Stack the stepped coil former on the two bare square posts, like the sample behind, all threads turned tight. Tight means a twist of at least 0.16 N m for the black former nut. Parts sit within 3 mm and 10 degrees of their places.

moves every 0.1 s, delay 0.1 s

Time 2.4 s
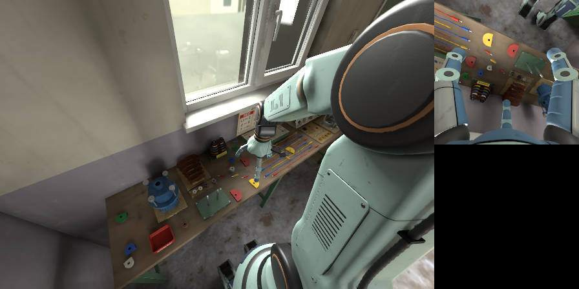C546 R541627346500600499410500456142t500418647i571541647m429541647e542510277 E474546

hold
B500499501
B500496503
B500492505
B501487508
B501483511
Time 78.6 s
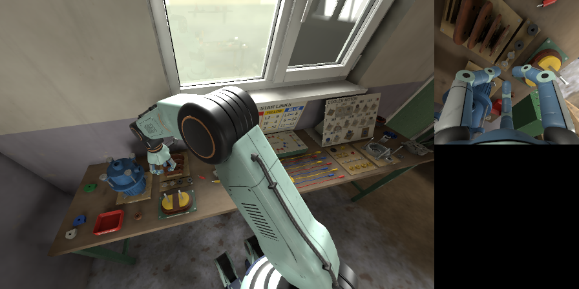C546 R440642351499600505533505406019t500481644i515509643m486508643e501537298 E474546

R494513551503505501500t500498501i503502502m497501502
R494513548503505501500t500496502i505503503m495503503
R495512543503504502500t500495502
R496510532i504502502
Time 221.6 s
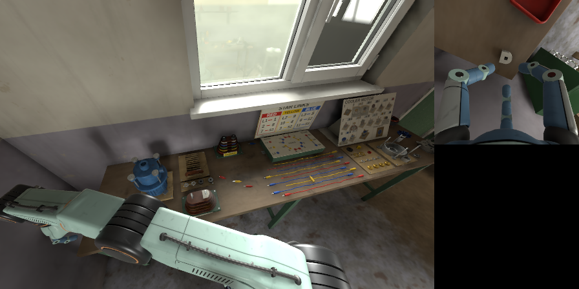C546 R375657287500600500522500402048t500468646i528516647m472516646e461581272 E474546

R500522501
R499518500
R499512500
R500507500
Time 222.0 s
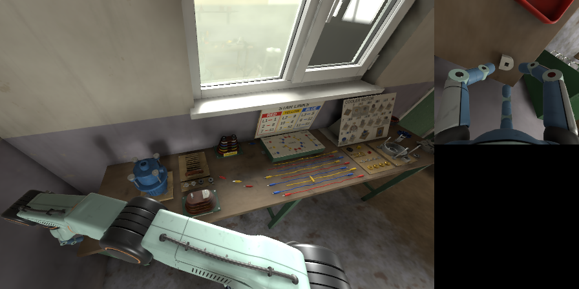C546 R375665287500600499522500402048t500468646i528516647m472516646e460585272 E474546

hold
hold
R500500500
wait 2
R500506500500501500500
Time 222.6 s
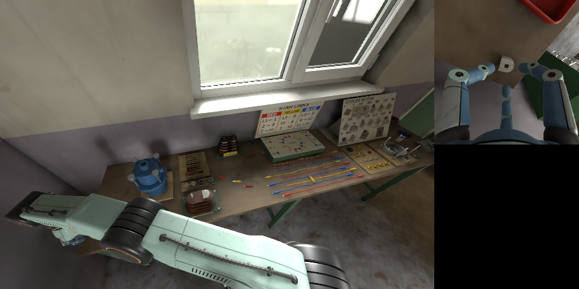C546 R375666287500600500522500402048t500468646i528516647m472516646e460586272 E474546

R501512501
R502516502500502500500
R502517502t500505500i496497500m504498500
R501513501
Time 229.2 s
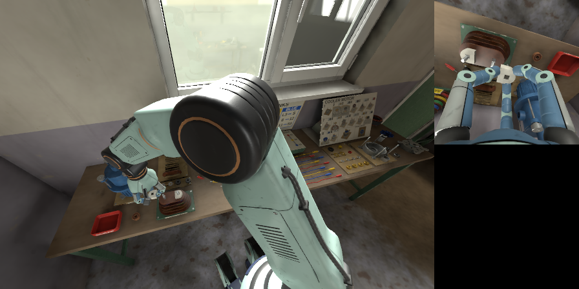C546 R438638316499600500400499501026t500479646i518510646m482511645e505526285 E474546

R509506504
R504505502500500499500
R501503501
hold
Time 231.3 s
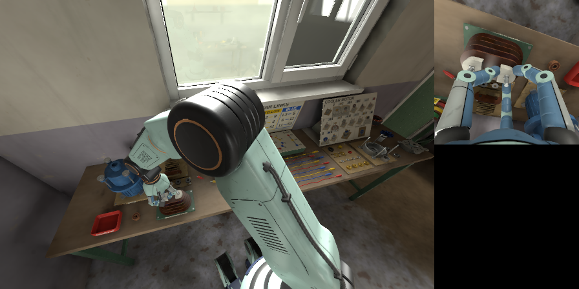C546 R444652319502600499400502499026t500479646i518510646m482510646e501531289 E474546

hold
R500502500500500499500
hold
hold
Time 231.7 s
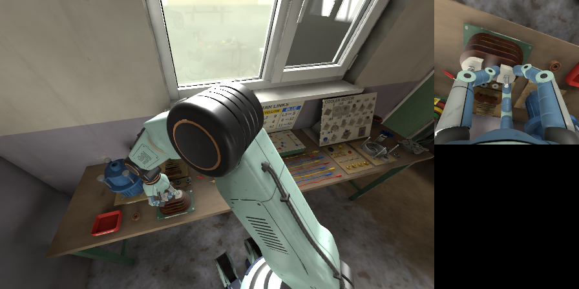C546 R443652319502600499400502499026t500479646i519510646m482510646e501531290 E474546

Rt500511495i486492493m512493494
Rt500504498i495497498m504498498
Rt500499500i501500500m499500500
Rt500497500i503502500m497502500
Rt500496500i504502500m496502500
hold
Rt500497500
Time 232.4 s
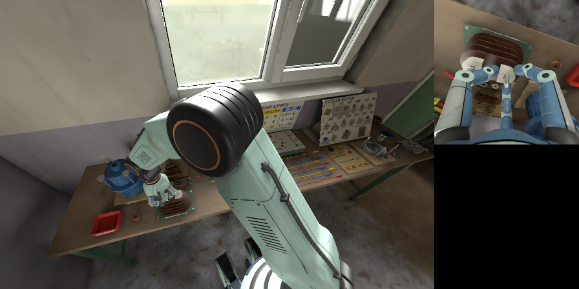C546 R444652319502600499400502499031t500476646i521511646m480511646e501531290 E474546

Ri503502501m498502501
Rm498502501
Ri503502501
Rm497502501
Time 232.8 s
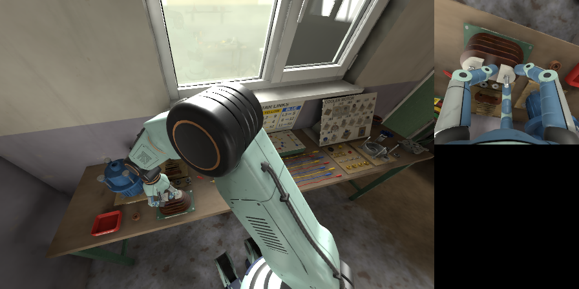C546 R444652319502600499400502499035t500474646i522512646m479512645e501531290 E474546

hold
Ri503502501
hold
R499499500i503502502m501500500
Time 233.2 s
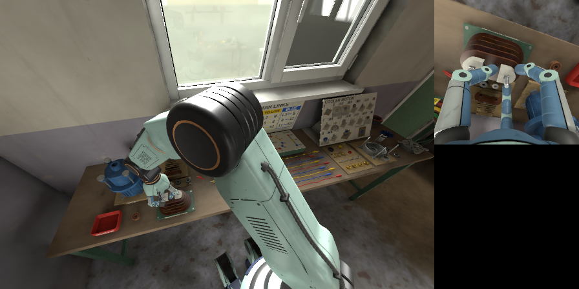C546 R444652319502600499400502499037t500473646i523512646m476514646e501531290 E474546

R499493500500499500500m501499500
R500485501500497500500t500504500i498500501m504498500
R500479506500492500500t500504501i495498500
R499479513501485500500t500501500i496498499m501499500
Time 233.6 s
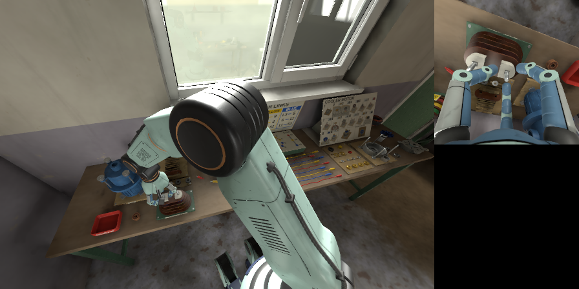C546 R443648319502600499400502495036t500475646i524513647m478513646e502530289 E474546

R498486521501476500500t500505498i490495496m507496497
R498494527501469500500t500501500i497499499m501499500
R497500530502465500500t500506498i493496497m506496497
R497503530503464500500t500509497i490494496m510494496
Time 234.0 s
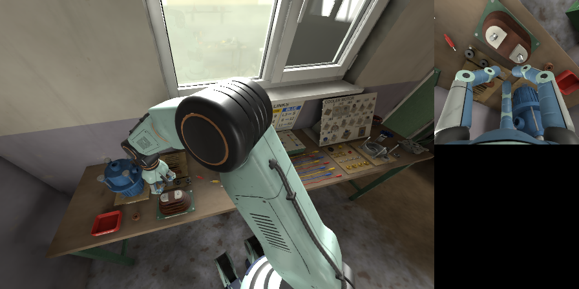C546 R442643329501600501410502457025t500479646i517510645m482510645e504530290 E474546

R498508529503464500500t500498501i503502502m498501502
R497512529503463500500m495503503
R497514528503463499500
R497515527503463499500i504502501
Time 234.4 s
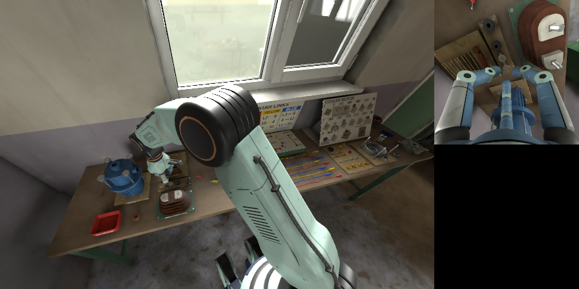C546 R441647342500600505446504416026t500479646i517510646m482510646e501535296 E474546

R498516526503463498500
R498516526503464498500
R498514525503466498500
R498513521503471499500
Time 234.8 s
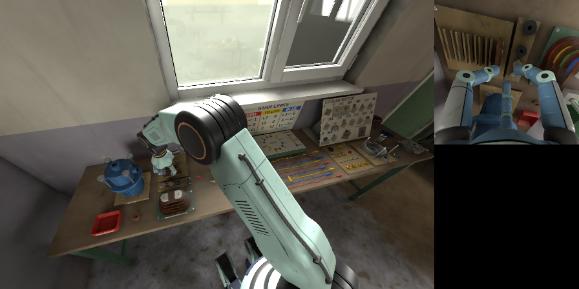C546 R440654354499600508498508400030t500477647i520511647m481511647e498542302 E474546

R499510514502481499500
R499507508501489500500
R499504503501495500500
hold
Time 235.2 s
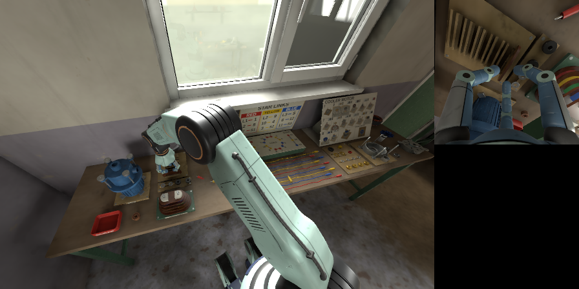C546 R439658359497600509524510403030t500477647i520511647m481511647e497547306 E474546

R500501500
hold
hold
R500503500
R500507500
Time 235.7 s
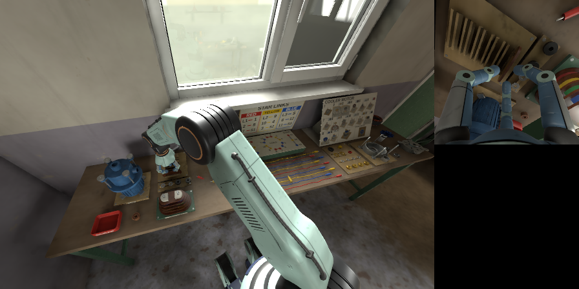C546 R439658360498599510524510404030t500477647i520511647m481511647e496548306 E474546

R500511500
R500513500
R500513500
R500511500
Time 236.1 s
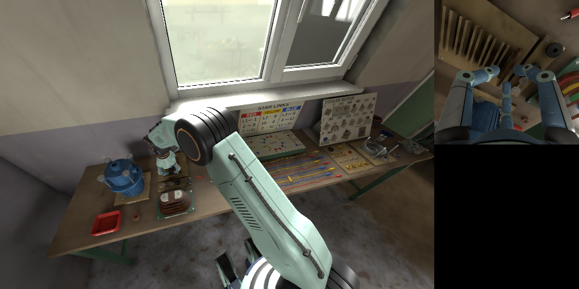C546 R439663359498600510524510404030t500477647i520511647m481511647e495550307 E474546

R500507500
R500504500t500505500i496497500m504498500
R500502499
R500501499t500505500i496497500m504498500
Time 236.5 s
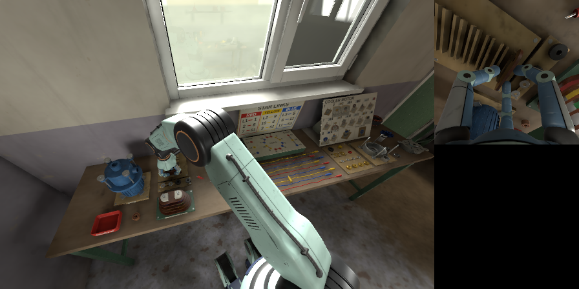C546 R439666359498599510524510404026t500479647i518510647m482510647e495551308 E474546

R500500499t500505500i495497500m504497500
Rt500505500i495498500m504497500
Rt500505500i495498500m504497500
Rt500505500i495497500m505498500
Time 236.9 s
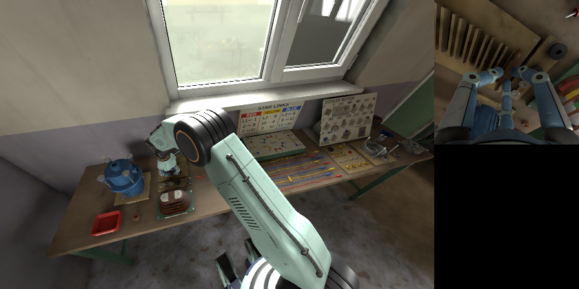C546 R439666359498599510524510404014t500486647i513507647m486507647e494551308 E474546

Rt500505500i495497500m505498500
Rt500500499i495497500m505497500
Rt500499499i494496499m505496499
Ri494496499m506496499
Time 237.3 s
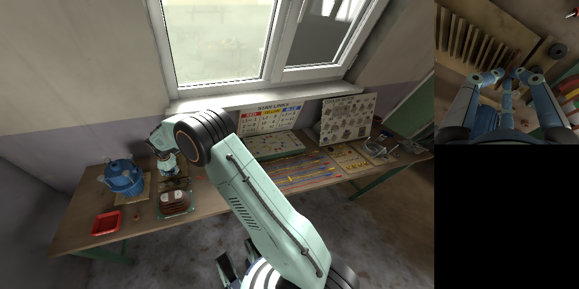C546 R439666359498599510524510404008t500487647i509506648m491506648e494551308 E474546

Rt500507497i492495495m507495495
Rt500518491i480487484m520488485
Rt500527483i470482471m530482472
R500497500t500529480i468480467m532481468
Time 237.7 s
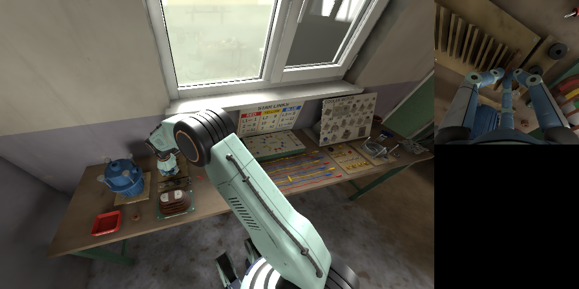C546 R439666359498600510524510404002t500488646i505505646m494505646e494551308 E474546

R500493500t500528481i468480468m532480469
R500488500502500501500
R500483500504500501500i469480469
R501479498508500502500
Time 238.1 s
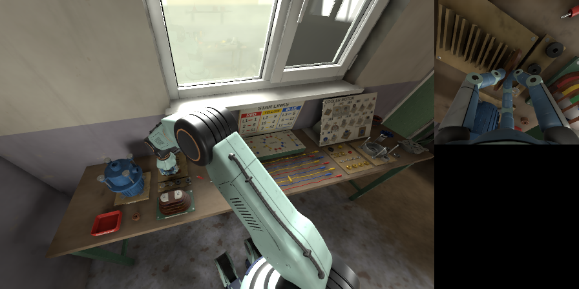C546 R440662359497599511524512404000t500490645i504505646m495505646e495549307 E474546

R501478495512500503500t500526482
R502478493516500503500
R502478493518500504500
R502479491518500505500
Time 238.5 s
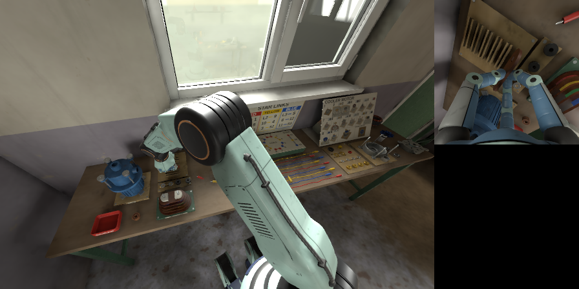C546 R440653357493595531524532408000t500490645i504505646m495505646e499539300 E474546

R503479489518500504500
R504479487518501504500
R505480484519501505500
R506483481519500505500
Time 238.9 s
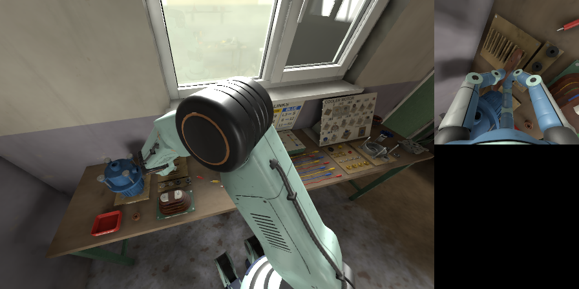C546 R442643353487582555520557420000t500490645i504505646m495505646e504530290 E474546

R506485478519500505500
R507489474519500504500
R509493470519500505500
R510496468518501505500
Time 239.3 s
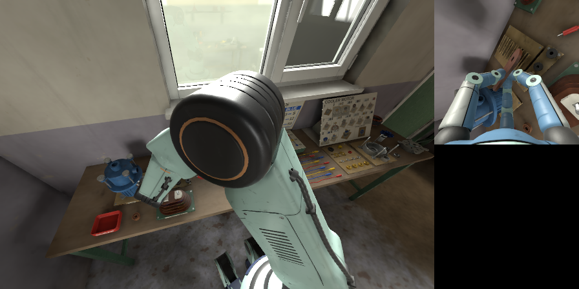C546 R445637343481562576516578440000t500490645i504505646m495505646e505525283 E474546

R509498467518501505500
R509501468519500504500
R508503470519500504500
R507505473518501505500
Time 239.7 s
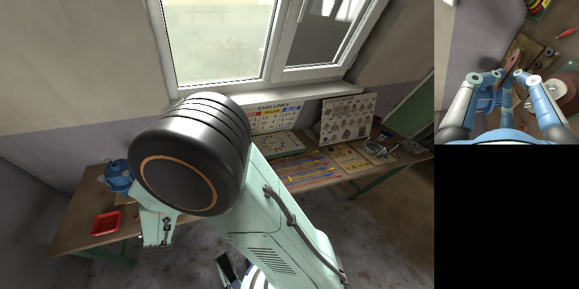C546 R449635329477537590510593464000t500490645i504505646m495505646e496529277 E474546

R507508475518501505500
R506512478518501504500
R504515483517501504500
R503515489512501503500
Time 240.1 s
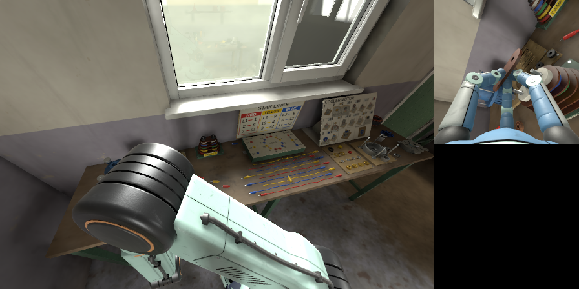C546 R451638318475510596502599490000t500490645i504505646m495505646e479543271 E474546

R502512494507500501500
R501508498504500501500
R501504500
hold
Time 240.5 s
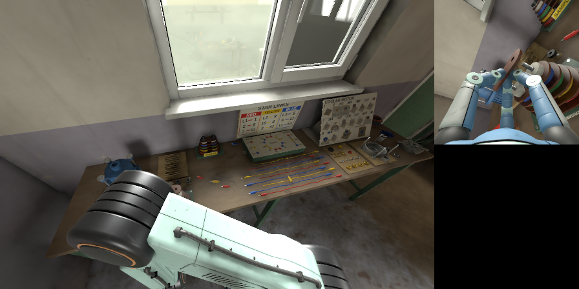C546 R452642316475500597500600500000t500490645i504505646m495505646e470556269 E474546

R500501501
hold
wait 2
R500501500500500499500
R501504500
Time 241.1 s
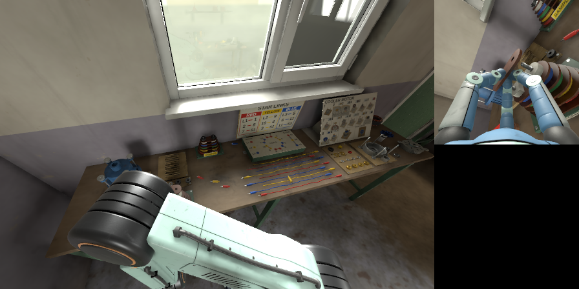C546 R452643316475500597500600500000t500490645i504505646m495505646e469556269 E474546

R501506500501500499500
R500507500501500498500
R500507500
R500506500
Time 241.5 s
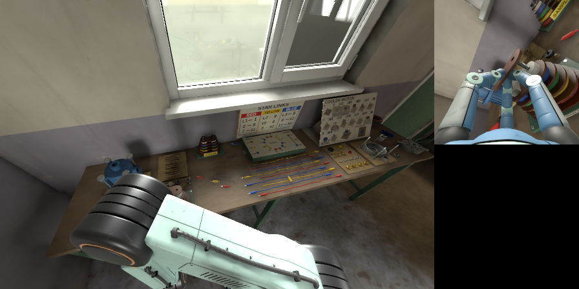C546 R452645316475500597502600501000t500490645i504505646m495505646e468559269 E474546

R500505500497500499500
R500503500494500499500
R500501500493500498500
R500501500493500498500
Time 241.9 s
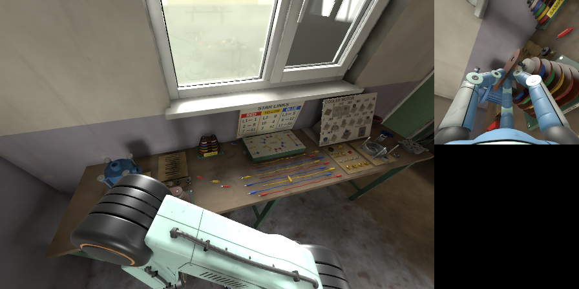C546 R452647316475504597503600497000t500490645i504505646m495505646e468558269 E474546

R500500500495500499500
hold
hold
hold
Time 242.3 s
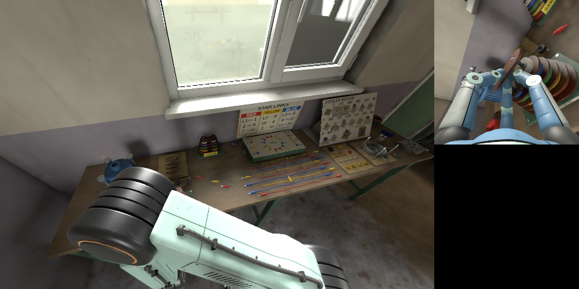C546 R452647316476511596505599490000t500490645i504505646m495505646e471554269 E474546

R500500500498500500500t500514492i482488487m518489487
R500499500496500499500t500501500i499500500m501500500
R500497500495500498500t500498500i502501500m498501500
R501496499493500498500t500496500i503502500m497502500
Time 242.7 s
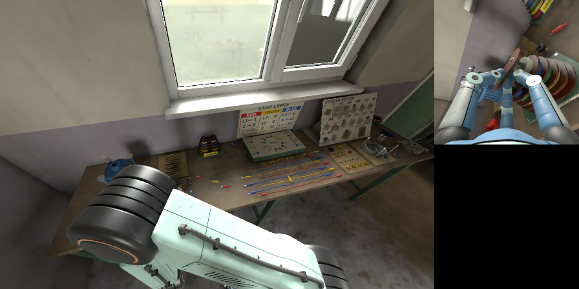C546 R452647316476514596506599487002t500489646i505505647m494505646e472552269 E474546

R501496497490500498500t500494499i507503499m494502499
R501497494488500497500t500493500i507502500m494502500
R502499492487500497500t500497501i506501500
R502500492487500497500t500500501
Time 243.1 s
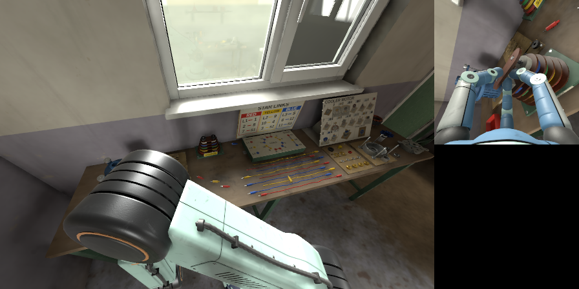C546 R453646315477528593509596473014t500483645i511508646m489508646e479543269 E474546

R502501493490500497500i502500500m498500500
R501502495493500498500
R500501497
hold
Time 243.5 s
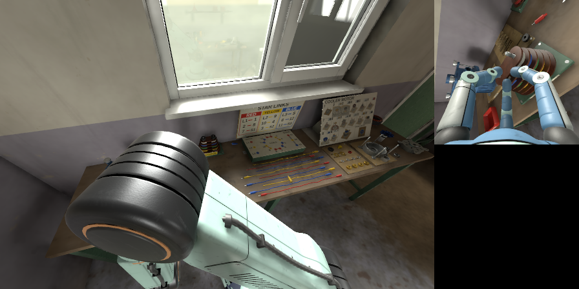C546 R454647311478543588513590459018t500483646i514509646m486509646e485535268 E474546

hold
hold
R500499498498500500500
R501498496496500499500
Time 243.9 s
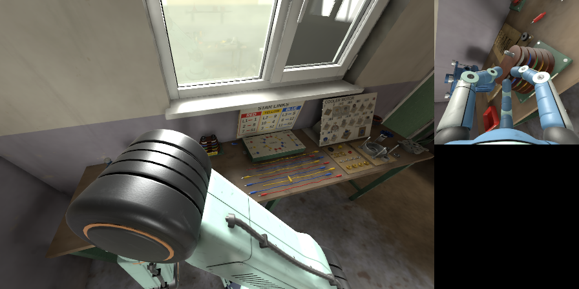C546 R454647311478544587513590458018t500483646i514509647m486508646e485535268 E474546

R502497494494500499500
R502497492494500498500
R502497492494500498500
R501498494495500499500
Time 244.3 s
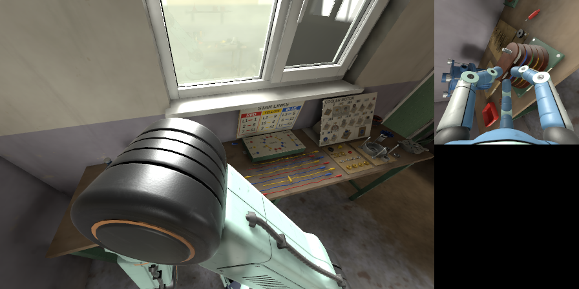C546 R454646308479551583515586451018t500483646i514509647m486508646e490531268 E474546

R501499497
hold
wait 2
Rt500491503i508504503m492505503
Rt500470506i526515506m474515506
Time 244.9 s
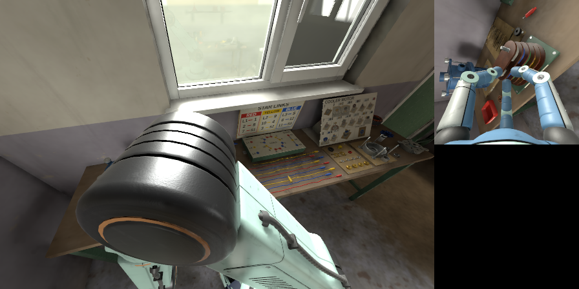C546 R455646307479554582515584448018t500483646i514509647m486508646e492529267 E474546

Rt500452504i545526503m455526503
Rt500447497i548527497m452527497
Ri535520494m466520494
Rt500479495m482510495
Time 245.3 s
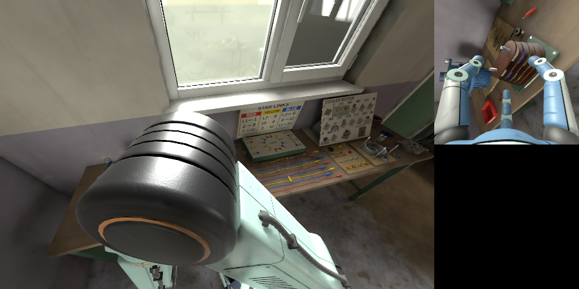C546 R455646307479554582515584448108t500438652i553531652m447531652e492529267 E474546

hold
Ri502501499
hold
Rt500507500i495497500m505497500
